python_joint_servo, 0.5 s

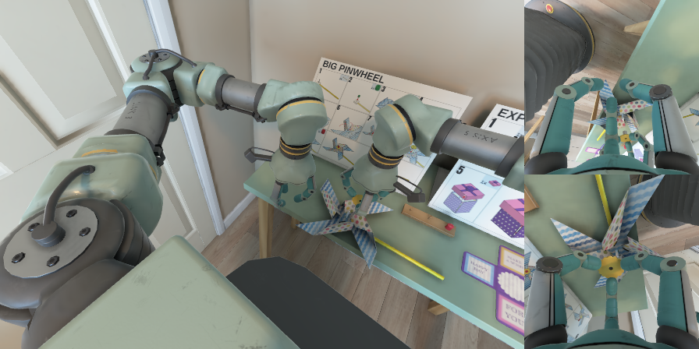R joints 94 -1 -102 79 -113 95 93, 495 81 99, 1 0 -100, -73 68 -1, 31, tips 0 -25 132, 20 11 132, -20 11 132. L joints 87 51 -88 130 -127 111 100, 379 218 125, 0 0 -100, 54 84 0, 28, tips 0 22 146, 19 -11 147, -19 -11 147. Torso joints 346. Base. Camera 86 53 578, 51 43 -75, 64 -77 0
right.servo_j([1.637, -0.014, -1.779, 1.370, -1.970, 1.651, 1.620])
right.gripper.move(0.031)
right.move_thumb(0.000, -0.025, 0.132)
right.move_index(0.020, 0.011, 0.132)
right.move_middle(-0.020, 0.011, 0.132)
left.servo_j([1.523, 0.896, -1.533, 2.271, -2.224, 1.939, 1.749])
left.gripper.move(0.028)
left.move_thumb(0.000, 0.022, 0.146)
left.move_index(0.019, -0.011, 0.147)
left.move_middle(-0.019, -0.011, 0.147)
torso.move(0.346)
base.move(0.000, 0.000, 0.000)

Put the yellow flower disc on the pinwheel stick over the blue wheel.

right.servo_j([1.635, -0.037, -1.772, 1.378, -1.972, 1.654, 1.650])
right.gripper.move(0.016)
right.move_thumb(0.000, -0.023, 0.132)
right.move_index(0.017, 0.009, 0.131)
right.move_middle(-0.017, 0.010, 0.131)
base.move(0.000, 0.000, 0.001)
